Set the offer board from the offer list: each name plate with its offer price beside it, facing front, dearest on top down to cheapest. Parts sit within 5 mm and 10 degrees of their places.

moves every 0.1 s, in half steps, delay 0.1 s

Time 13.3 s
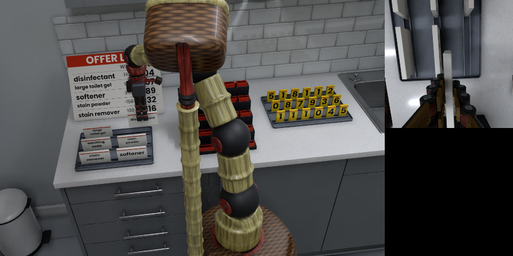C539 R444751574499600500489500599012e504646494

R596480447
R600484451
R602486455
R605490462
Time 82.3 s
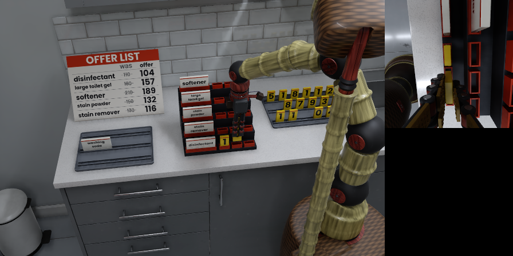C539 R539763559501600501489500599011e599642489

R502518500
R502518500
R504520498
R504518500
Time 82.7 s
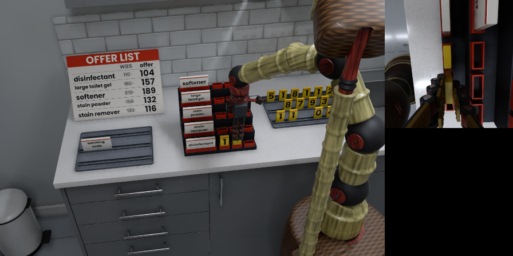C539 R538767559501600500489500599011e597643491

R504516500
R502508498
R502502498
hold
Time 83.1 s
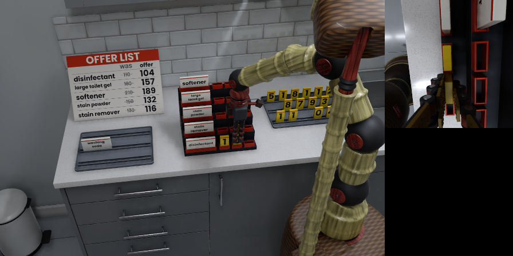C539 R538771559501600501489500599011e596644492

hold
R504498500500500500515
hold
hold
hold
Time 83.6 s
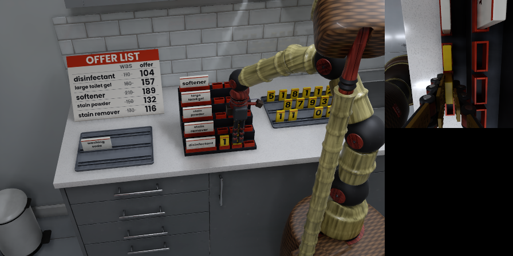C539 R539771559501600501489499599014e596644492

hold
hold
R502490498
R502480498
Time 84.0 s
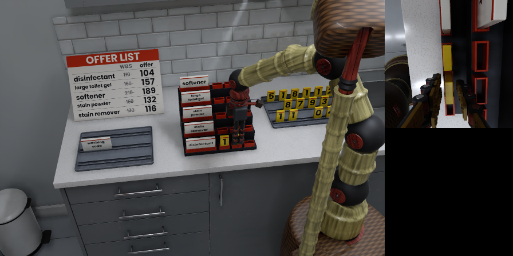C539 R539771559501600501489500599026e596644492

R504462500
R506442499
R519426506
R538416517
